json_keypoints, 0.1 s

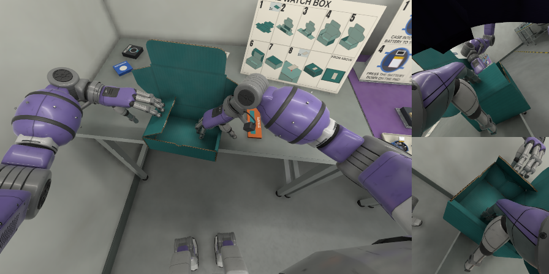R 396 -75 877, -3 -16 -99, 23 96 -16, 96, tips 15 -12 123, 21 105 125, 4 107 125, -12 107 122. L 452 150 944, -4 -52 -85, 19 83 -52, 96, tips 16 12 123, 21 -98 126, 4 -107 125, -12 -107 121. Base. Head -6 60. Camera 102 -7 1388, 50 -5 -87, -10 -99 0
{"right": {"points": [398.6, -55.9, 995.0, 382.5, -130.9, 886.0, 408.7, -19.5, 867.2], "thumb": [15.0, -12.4, 122.9], "index": [21.3, 104.8, 124.6], "middle": [4.0, 106.7, 125.1], "ring": [-12.3, 106.8, 121.6]}, "left": {"points": [456.4, 212.9, 1046.0, 462.8, 198.9, 913.6, 441.0, 102.1, 973.6], "thumb": [15.5, 12.3, 123.0], "index": [20.7, -97.9, 125.9], "middle": [3.6, -106.5, 125.3], "ring": [-12.5, -107.4, 121.5]}, "base": [0.0, 0.0, 0.000], "head": [-0.101, 1.050]}

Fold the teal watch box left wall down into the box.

{"right": {"points": [398.2, -54.9, 986.3, 380.1, -133.3, 880.0, 405.6, -22.4, 857.2], "thumb": [15.1, -12.7, 122.7], "index": [21.3, 106.2, 124.3], "middle": [4.9, 106.9, 126.1], "ring": [-12.2, 106.9, 121.2]}, "left": {"points": [462.7, 202.2, 1038.1, 472.6, 192.3, 905.5, 444.5, 94.7, 961.5], "thumb": [15.4, 12.5, 123.3], "index": [20.2, -96.2, 126.6], "middle": [3.6, -106.4, 125.3], "ring": [-12.6, -107.1, 122.2]}, "base": [0.0, -0.1, 0.000]}
